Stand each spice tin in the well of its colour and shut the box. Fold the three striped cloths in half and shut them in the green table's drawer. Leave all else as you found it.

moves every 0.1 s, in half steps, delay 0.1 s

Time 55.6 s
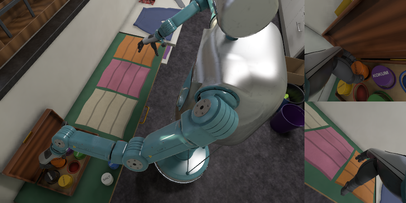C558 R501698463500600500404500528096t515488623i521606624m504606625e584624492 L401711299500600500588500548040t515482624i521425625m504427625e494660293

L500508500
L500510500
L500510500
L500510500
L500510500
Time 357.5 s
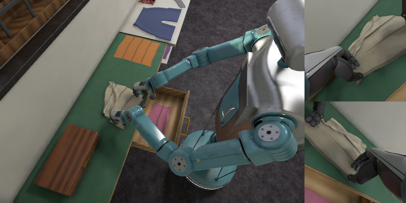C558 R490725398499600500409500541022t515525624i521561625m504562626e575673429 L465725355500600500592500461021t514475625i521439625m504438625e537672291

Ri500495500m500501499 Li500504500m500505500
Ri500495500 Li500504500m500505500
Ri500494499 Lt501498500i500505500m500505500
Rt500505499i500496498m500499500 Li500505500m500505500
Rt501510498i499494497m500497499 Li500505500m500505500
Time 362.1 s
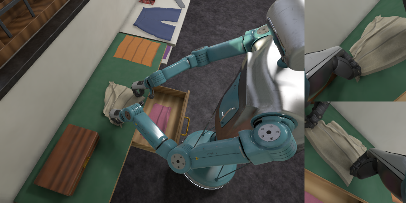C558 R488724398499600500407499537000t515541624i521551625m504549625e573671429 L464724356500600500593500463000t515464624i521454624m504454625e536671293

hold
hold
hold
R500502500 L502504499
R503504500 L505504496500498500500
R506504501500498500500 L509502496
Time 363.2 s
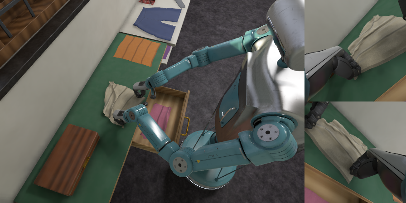C558 R490725398499600500407499536000t515542624i521551626m504549625e575673430 L469725355500600500594500465000t514463624i521454624m504455625e538673291

R516504501 L525502496
R516506501499498498500 L526502498500498500500
R516506501499498498500 L526502498
R517506502 L525502496499498498500
R517506502502498499500 L525502496
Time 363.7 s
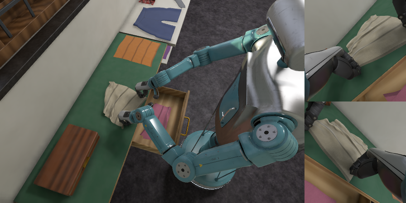C558 R494725399499600500406499534000t515542624i521551626m504548625e577674432 L475725354500600500594500467000t514463624i521454624m504455625e541677287

R515506504 L526502498500498500500i500501499m500498499
R514506502499498498500 L526502498t501499500i500498500m500496500
R516506501499498498500 L525504496500498500500i500498500
R516506501 L523504497
R514506502502498499500 L522504499500498497500t501499500i500502500
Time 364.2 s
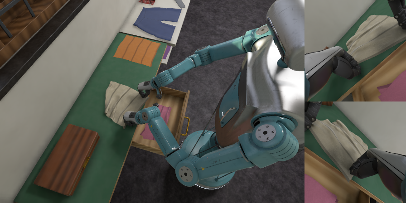C558 R497725399499600500405499532000t515542624i521551626m504548625e580675435 L483725353500600500595500468000t514461623i521451625m504451625e545679283

R511506502 L519504498t501497499i500504499m500501499
R508506501499498498500 L513504498500498500500
R507506502499498498500 L509504498
hold
L501504502499500498500t501497499
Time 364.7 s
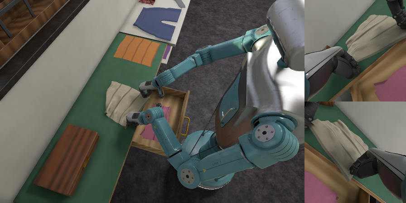C558 R499725399499600500405499531000t515542624i521551626m504548625e581676436 L485725353500600500595500470000t515461623i521451625m504452624e546680282

hold
hold
R503500500 L502498499
R503494500 L502492499
R500488500 L500486500
R498486501 L498484501
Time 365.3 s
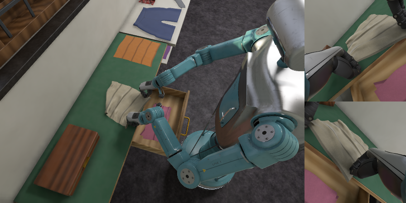C558 R499724399499600500405500531000t515542624i521550625m504548625e581676437 L486724353500600500595500470000t515461623i521452625m504452624e546680282

R500490500
hold
Rt501506498i499495498m501500500
hold
Lt501501501i499501500m500499501
Rm500499499 Li499500500
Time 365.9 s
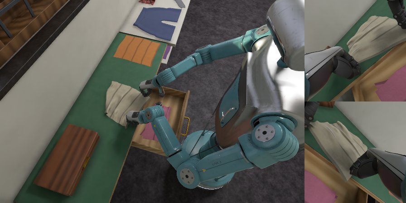C558 R499723399499600500405499531000t515542624i521550626m505549625e581675437 L486723353500600500595500470000t515461623i521451625m504452624e545680282

R499500498500502500500t501497500i500504500m499507501 L498500501500502500500t501507501i500493501m500491502
R500500497500504500500t500480501i501517502m499519502 L496498501500504500500t501518501i501481502m500479502
R502498493499506498500t500472501i501529501m500528501 L491496502499506498500t500525500i501470501m500470501
R504498492500510497500t500474500i500527500m500520500 L488494501499510498500t500520500i500473499m500479499
R506496491500512497500i499516498m500515499 L485494504499514498500i500482498m500486499
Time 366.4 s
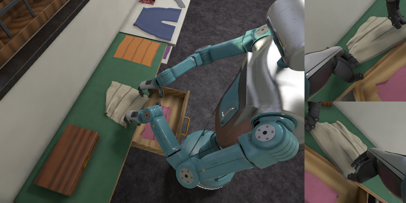C558 R499722398500600500406501535043t515517625i522576627m504574626e580676435 L484722353501600499594499465046t515485625i522425627m504423626e544679282

R506496488499514498500m500509499 L484494502499516498500
R506496488498514497500 L485494504499516496500
R504498489499514496500i500501500m500502500 L484492505499516496500
R504496489500514497500 L482494503499516498500
R504496489499514498500 L484496502499516498500
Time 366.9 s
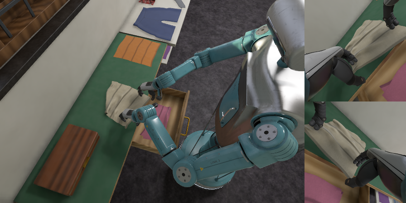C558 R501721395503600499411503546057t515510624i521583625m504583625e579676432 L480720354504600498588496453057t515489624i522417625m504417626e541676283

R506498491498514497500 L487500502499512498500
R504502492499514496500 L488504504500508497500
R502506493 L490510503
R502508493500502500500 L493512500500502500500
R503510498 L496510501
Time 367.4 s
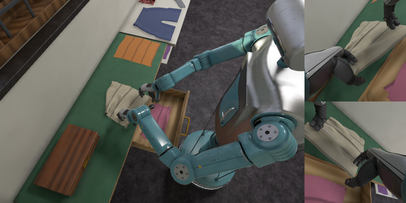C558 R502722393505600497416505555058t515510624i521583625m504583625e578676427 L477721355505600497584494446057t515489624i522417625m504417626e538673284

L498508501
R500504500
hold
R500500500
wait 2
R500504500 L500504500
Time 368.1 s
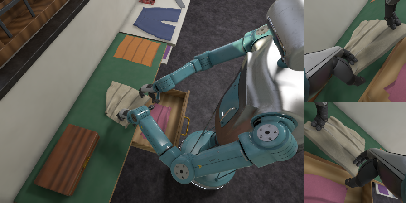C558 R502723393505600497416505555058t515510624i521583625m504583625e578677427 L477723355505600497584494445057t515489624i522417625m504417626e539674285

R500506500 L500508500
R500508500 L500508500
L500506500
R500502500
hold
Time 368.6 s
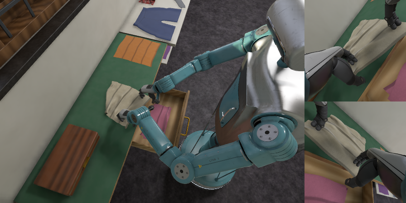C558 R502724393505600497416505555058t515510624i521583625m504583625e578677427 L477724355505600497584494445057t515489624i522417625m504417626e539674285

hold
R500502500
R500504500 L500502500
R500504500 L500504500
R500504500
R500506500
L500504500
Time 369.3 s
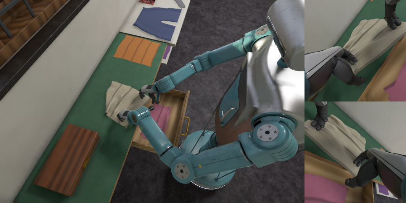C558 R502725393504600497416505555057t515510624i521583625m504582625e579677426 L477724355504600497584495445057t515489624i522417625m504417625e539674285

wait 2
Rm501501500 L502504499
R503504500499498498500 L506504498500498500500
R503504500499496498500 L510504497500496500500m501499500
R506504501499494498500 L515504496499494498500
R507504502500492500500m500501501 L519504496499492498500
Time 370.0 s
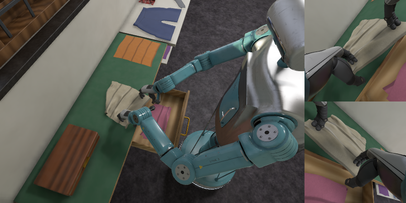C558 R502725393504600498415505553058t515510624i521583625m504583625e579678427 L478725355503600497585496447058t515489624i522417625m504415625e540675285

R507504502500490500500i500499500 L524504495500490497500m500503500
R510504503499488498500 L525504493500488497500m500504500
R511506504499488498500 L525504493499488498500
R511506504500488497500 L526504495499488498500m500505500
R511506504500490497500m499498500 L526504495499488498500
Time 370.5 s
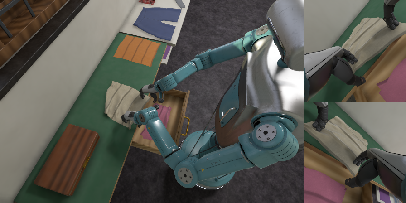C558 R504724393503600498410504544059t515510624i521583625m505585626e581678430 L484725353504600498589496456058t515489624i522417625m504415625e543678282

R511506504499490498500m499497500 L527504492499488498500m500505500
R511506504499490498500m499496500 L527504492499488498500
R511506504499488496500 L525502493499488498500
R511506504499488496500m499495500 L525504493499488498500
R511506504499490498500 L524504495500490497500
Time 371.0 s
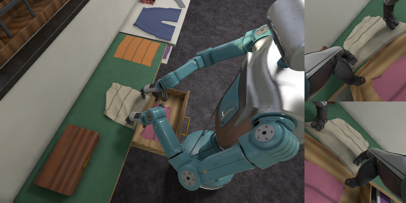C558 R506724394504600499406504534059t515510624i521583625m504585625e583678434 L490725352504600498594496466057t515489624i522417625m504418625e547680281

R510506503499492498500 L522504496500490497500
R508506501500492497500m500495500 L519504496499492498500
L515504496499494498500
R506506501499498498500
L504504499m499503499
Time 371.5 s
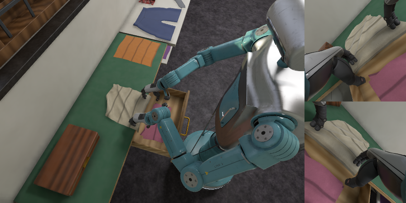C558 R507725395504600499404504528058t515510624i521583625m504583626e584678437 L494725351504600499596496472057t515489624i522417625m504417625e549683280

Rm500496499
hold
Lm500500501
Li499502500m501498501
Rm500502501
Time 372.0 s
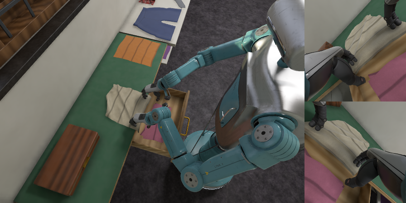C558 R507725395504600499404504528056t515510624i521584625m504580625e585678437 L495725351504600499596495472056t515489624i521416625m504420625e550683280

Rt500499500i500500501m500504501 Lt500501500i499501500m500496500
R501502502t500497500i500503500m500507501 L500502497500500500500t500504500i500498500m500493500
R502502503501500502500i500504500m500507500 L499500496500500503500m500492500
R502500503504500509500m501507500 L496496491502500509500i500498500m500493500
R502496506505500516500i500501500 L496494488505500514500
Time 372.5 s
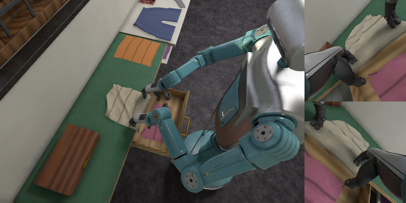C558 R508725395501600500404501528064t515508624i521587626m504587625e586679438 L494724350501600499596498472065t515493624i521414625m504412625e550683278

R502496503506500521500m500502500 L499494488506500518500m500501500
R503500500507500522500m500499500 L498500491505500524500m500503500
R503506500507500525500m500498500 L499506496508500527500
R502508499508500527500m500498500 L502508499508500527500
R502510499508500527500 L503508500508500527500
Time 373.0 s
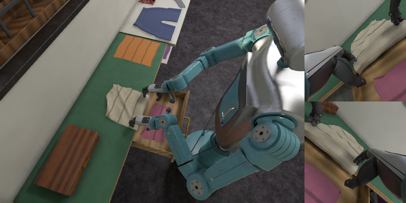C558 R507725396482598506406481528065t515507624i521587626m504587625e591682439 L493724348483598505595518473065t515493624i521413625m504413625e556685273

R500510500508500527500 L500508500508500527500
R501510502507500525500 L500510500508500527500
R500510500507500525500e517510500 L498512501508500527500
R498510501508500527500 L498512501508500527500
R496512501508500527500 L496510501508500527500
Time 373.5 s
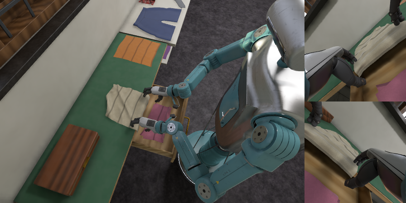C558 R506727397457589513415455525065t515507624i521587626m504587625e597686439 L492727349457589512586545475065t515493624i521413625m504413625e566690270

R496512501508500527500 L496510501508500527500e527512502
R494512502508500527500 L494512502508500527500
R494512502507500525500 L494512502508500527500
R494510502507500525500 L494512502508500527500
R491508502507500522500 L491510502505500524500
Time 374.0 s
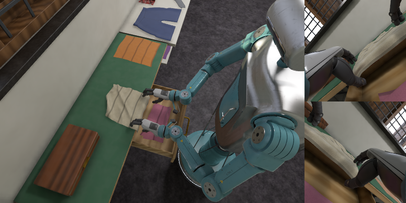C558 R504729397438577518427436522065t515507624i521587626m504587625e600689436 L490729349439577518574564479065t515493624i521413625m504413625e572693272

R487508502505500516500 L485506504504500519500
R482504506504500509500 L482502506503500510500
R479500506 L482500506
R484498505 L484498505
R490500503 L490498503
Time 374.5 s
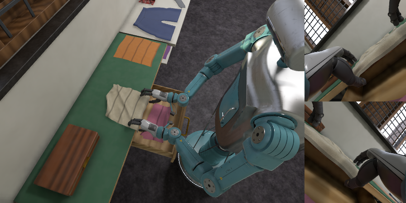C558 R500730398431569521434428519065t515507624i521587626m504587625e598689432 L485730351430569520566572481065t515493624i521413625m504413625e572694277

L496498501
hold
R500498500
hold
hold
L498500501
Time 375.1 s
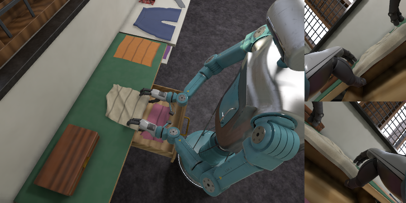C558 R499730398431569521434428519065t515507624i521587626m504587625e598689432 L485729351431569520566572481065t515493624i521413625m504413625e572694277

R498498501
R497496502 L496496501
R494492502 L496492501
R496490501 L496490501
R497490500 L498490501
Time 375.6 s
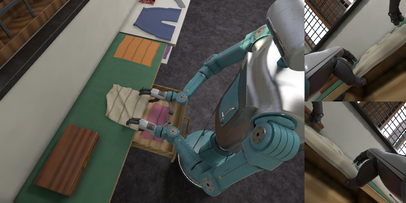C558 R498728399431569521434428519065t515507624i521587626m504587625e597689433 L484728351431569520566572481065t515493624i521413625m504413625e571694277

R498490501 L500490500
R498488501 L500490500
R500488500 L500490500t500499500
R500488500e496494508 L500488500
R500490500 L499488498
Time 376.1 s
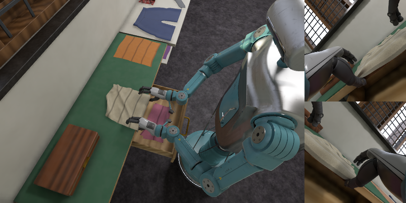C558 R498726399431569521434428519065t515507624i521587626m504587625e597688433 L484726351431569520566572481065t515494624i521413625m504413625e571694276

R500490500 L499490498
R503488500 L502490499
R504488499 L504490499
R504490499 L504490499
R504490499 L504490499
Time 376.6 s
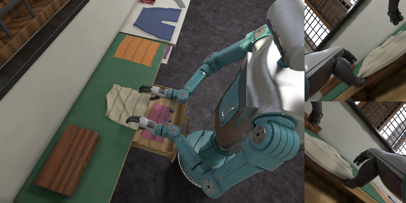C558 R499722399431569521434428519065t515507624i521587626m504587625e597688435 L485723351431569520566572481065t515493624i521413625m504413625e571693275

R504492499 L504492499
R503494498 L504494499
hold
hold
R500500500 L500500500
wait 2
R500498500 L500498500
R500496500 L500496500
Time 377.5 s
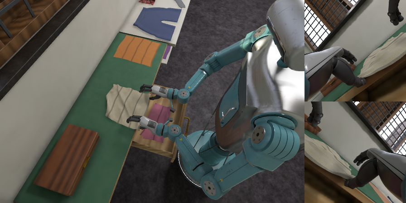C558 R499721398431569521434428519065t515507624i521587626m504587625e598688436 L485721351431569520566572481064t515493624i521413625m504413625e572693274

R500494500 L500494500
R500492500 L500492500
R503488500 L502488499
R503488500 L502486499
R500488500 L500488500
